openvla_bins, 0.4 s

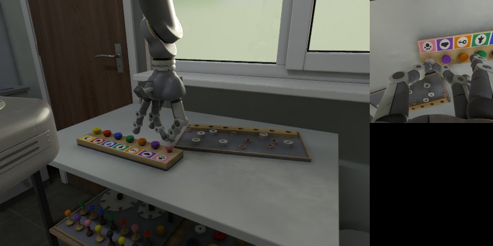R -50 29 700, 2 94 35, -77 -21 61, 4, tips 0 -16 176, 30 99 175, 0 12 178, -30 95 176. Base. Camera 351, -2 -94 -35

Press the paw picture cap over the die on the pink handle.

128 132 129 128 128 128 0 128 124 131 128 130 126 128 133 133 128 131 126 128 128 128
